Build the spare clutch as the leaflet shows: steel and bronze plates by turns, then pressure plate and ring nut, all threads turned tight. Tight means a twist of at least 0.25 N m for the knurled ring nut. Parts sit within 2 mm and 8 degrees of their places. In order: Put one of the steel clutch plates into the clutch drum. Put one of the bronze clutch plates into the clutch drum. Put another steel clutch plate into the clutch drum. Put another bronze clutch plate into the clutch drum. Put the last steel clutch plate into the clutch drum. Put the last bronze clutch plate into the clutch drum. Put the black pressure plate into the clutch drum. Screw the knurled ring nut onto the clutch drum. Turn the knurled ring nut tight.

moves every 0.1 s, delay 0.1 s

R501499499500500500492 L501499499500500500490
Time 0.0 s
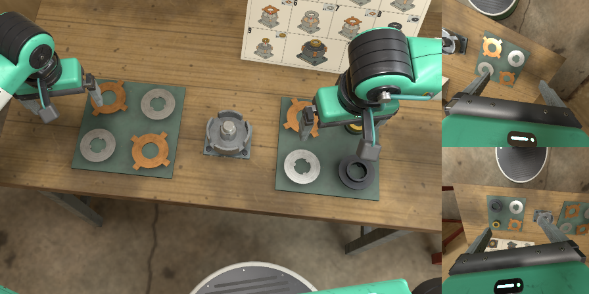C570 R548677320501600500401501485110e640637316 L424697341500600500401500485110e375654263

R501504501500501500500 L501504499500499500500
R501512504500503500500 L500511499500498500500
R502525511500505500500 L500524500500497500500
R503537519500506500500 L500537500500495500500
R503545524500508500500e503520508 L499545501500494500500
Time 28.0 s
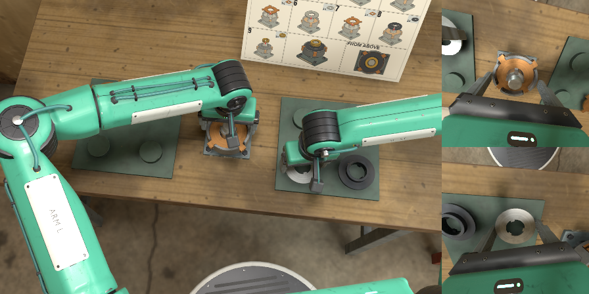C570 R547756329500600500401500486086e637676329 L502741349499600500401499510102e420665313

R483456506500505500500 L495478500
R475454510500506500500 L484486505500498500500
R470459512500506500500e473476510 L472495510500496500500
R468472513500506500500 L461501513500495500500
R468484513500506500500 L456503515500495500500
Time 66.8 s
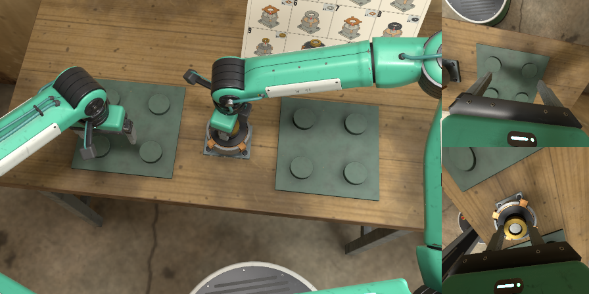C570 R503739348500600500544500590049e591655339 L436733339500600500401500511102e376665270

R500499498500556500500
R500499498500556500500
R500499498500556500500e493489497
R500499498499557500500
R500499498499556500500e491486495
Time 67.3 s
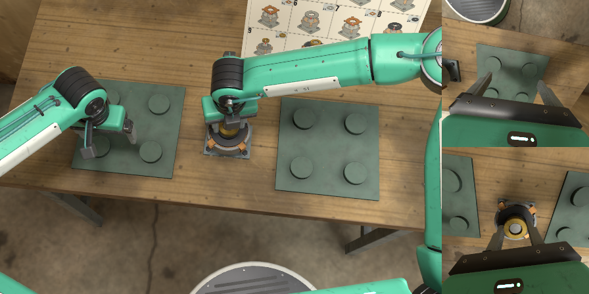C570 R503739348500600500600500508049e589648337 L436733339500600500401500511102e376665270

R500499498500556500500
R500499498500556500500
R500499498500556500500
R499499498499554500500
R499499498499542500500
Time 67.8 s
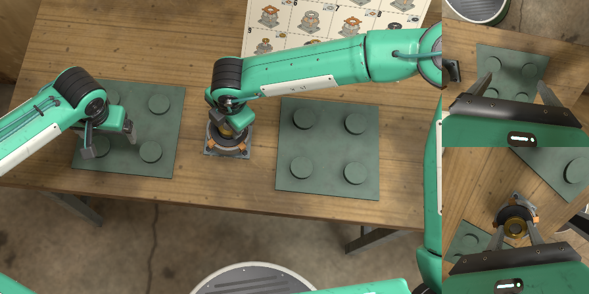C570 R503740348500600500557500418049e584640334 L436733339500600500401500511102e376665270

R499499498499528500510
R499499498499513500500
R501499498500504500500
hold
R502499499500500500500
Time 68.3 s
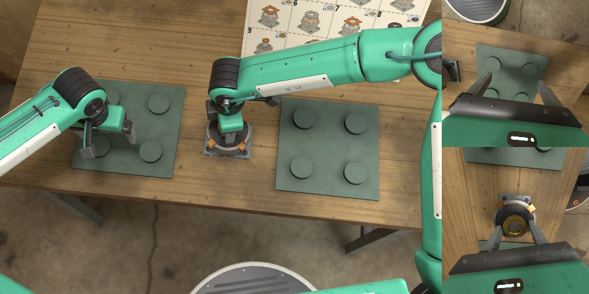C570 R502740348500600500514500401059e581637332 L435733339500600500401500511102e376665270

hold
hold
R501499499500478500500
R501499499500455500500
R502500500500447501500
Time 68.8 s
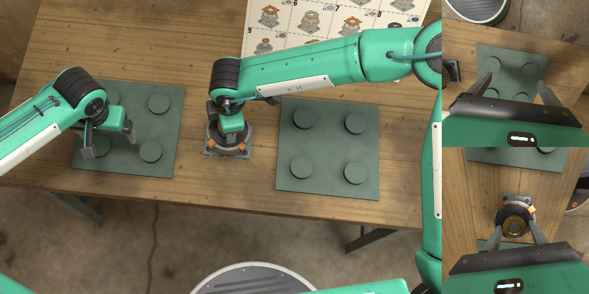C570 R503739348500600500526500404059e582638333 L435733339500600500401500511102e376665270

R502500500501446501500
R502499499501446500500e506514506
R501499499500447500500
R500499499500446500500
R501500500500446501500
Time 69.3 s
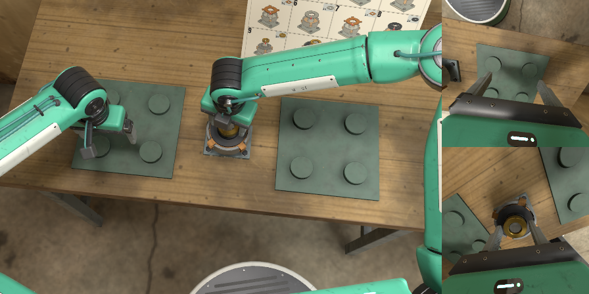C570 R503739348500600500595499470059e587646336 L436733339500600500401500511102e376665270

R501499499500447501500
R502499499501447501500e504511503
R501499499501446501500
R501499499500446500500
R501500499500447500500
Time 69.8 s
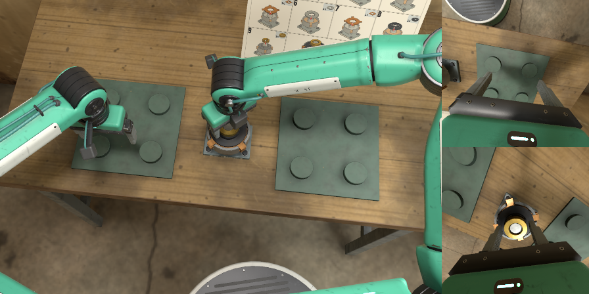C570 R503739348500600500577500564059e591652338 L436733339500600500401500511102e376665270

R501500500501446500500
R501500499500446501500
R502499499500446501500e502509502
R502499499500447500500
R501499499501447500500
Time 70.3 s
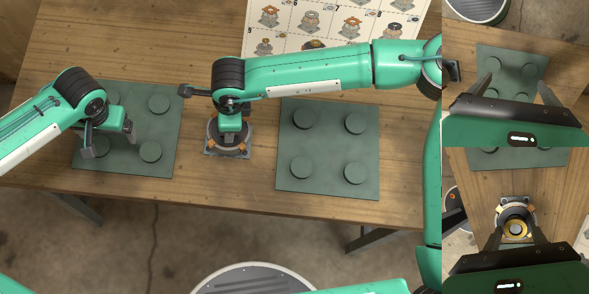C570 R503740348500600500497500600059e593659340 L436733339500600500401500511102e376665270

R501499500500446500500
R501499500500446500500
R501499499500446501500e502506501
R501499498500446501500
R501499499500447500500
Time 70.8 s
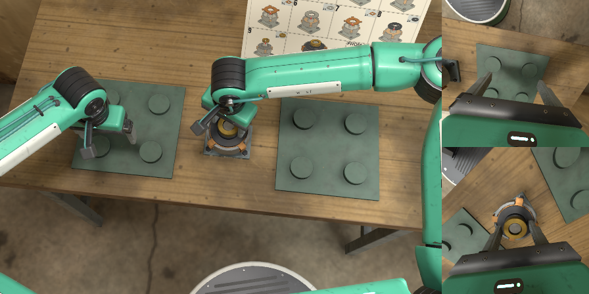C570 R503740348500600500410500543059e594663341 L436733339500600500401500511102e376665270

R501500499500446500500
R501500499500446500500
R501499499501446500500
R501499500501446500500e499506501
R502499499500450500500
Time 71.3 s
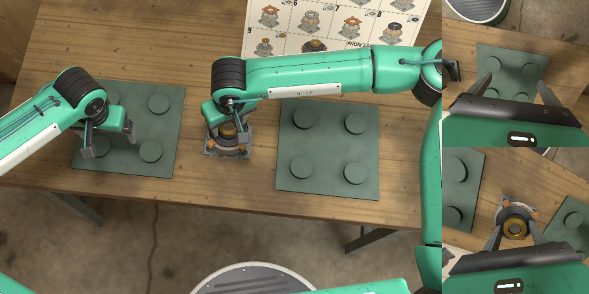C570 R503740348500600500410500456059e595667341 L436733339500600500401500511102e376665270

R502499499500468500500
hold
hold
R500499499500500500481
hold
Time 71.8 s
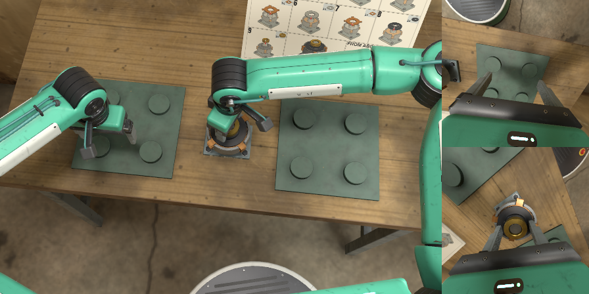C570 R503740348501600500450500414059e595668341 L436733339500600500401500511102e376665270

R501499500
hold
R501499499500504501500
R501499499500524501500e498498500
R501499499500545500500
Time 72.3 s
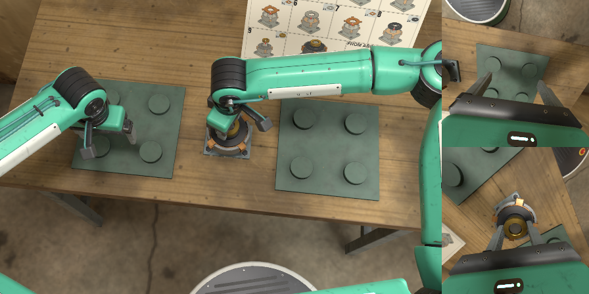C570 R503740348500600500448500414049e595668341 L436733339500600500401500511102e376665270

R501499499500554500500
R501499499500556500500e498494499
R501499499500556500500
R501499499500556500500
R501499499500556500500e498492499
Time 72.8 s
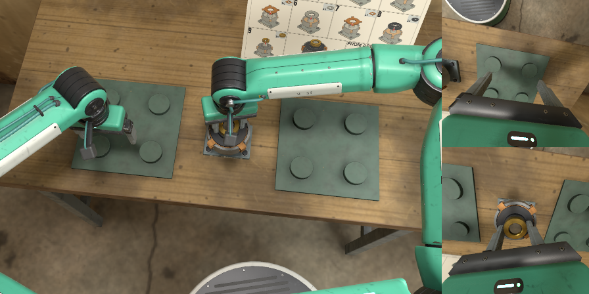C570 R503740348500600500402500481049e594665341 L436733339500600500401500511102e376665270

R501499499499557500500
R501499499499557500500
R501499499500556500500
R501499499500556499500e494492499
R501499499500556499500
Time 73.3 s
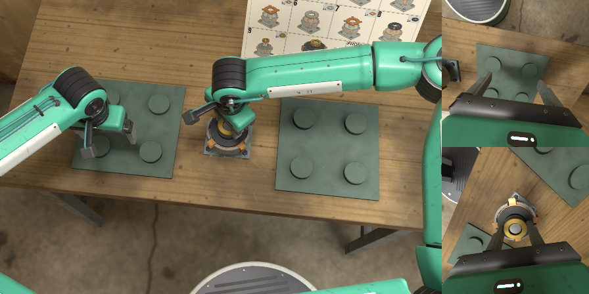C570 R503740348500600500435500576049e594661340 L436733339500600500401500511102e376665270

R501499499500556500500
R501499499500557500500e495491498
R501499499500556500500
R500499499499556500500
R500499499499556500500e494491498
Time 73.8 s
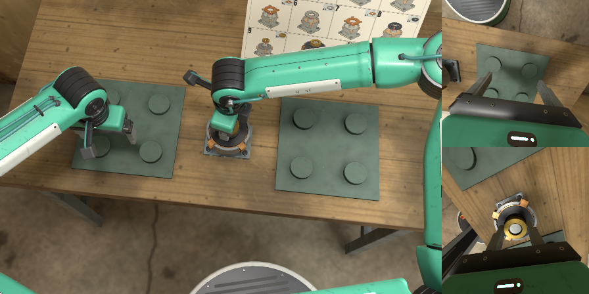C570 R503740348500600500542500591049e592656339 L436733339500600500401500511102e376665270

R500499498500556500500
R500499498500556500500
R500499498500556500500e493487496
R500499498500556500500
R500499498500557500500
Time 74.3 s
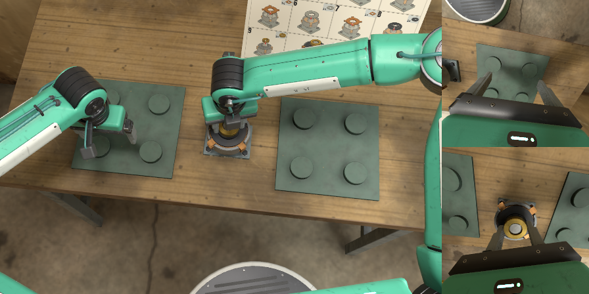C570 R503740348500600500600500509049e589649337 L436733339500600500401500511102e376665270

R500499498500556500500
R500499498499556500500
R500499498499556500500e488485494
R500499498499554500500
R500499498499542499500
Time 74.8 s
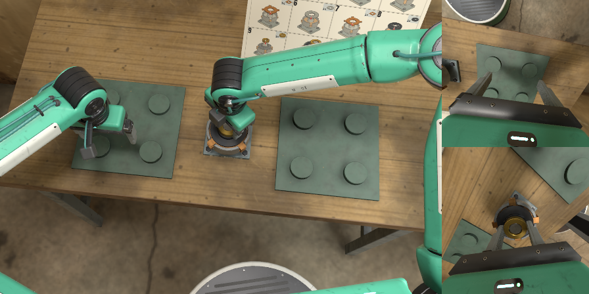C570 R503740348500600500558500418049e585641334 L436733339500600500401500511102e376665270

R500499498499527499510
R500499498500513500500
R500499498500504500500
hold
hold
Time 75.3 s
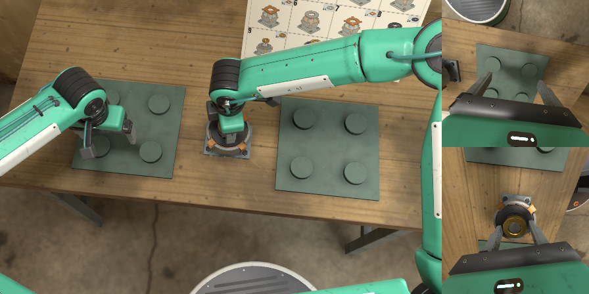C570 R503740348500600501516501401059e582637332 L435733339500600500401500511102e376665270

hold
R501499499500477500500
R501499499500454500500
R502500500500446501500
R502499500500445501500
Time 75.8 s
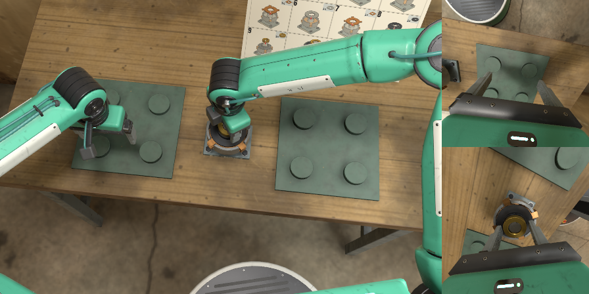C570 R502740348501600500556500417059e584640334 L436733339500600500401500511102e376665270

R502499499500444500500
R501499499501444500500
R501499499501445501500
R501500499500445501500
R501500499500445500500e503513504
